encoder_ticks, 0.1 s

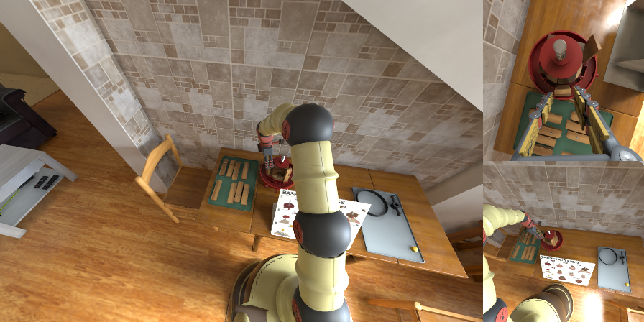R joints -13 41 5 91 -15 44 -79, 680 95 941, 4 -17 -98, -98 -21 0, 45. Torso joints 265. Base. Camera 55 200 1749, 61 5 -79, 9 -100 0
1905,2510,2108,3081,1880,2548,1153,45,265,0,0,2048

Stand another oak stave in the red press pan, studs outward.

1905,2510,2108,3081,1880,2550,1153,45,265,0,0,2048
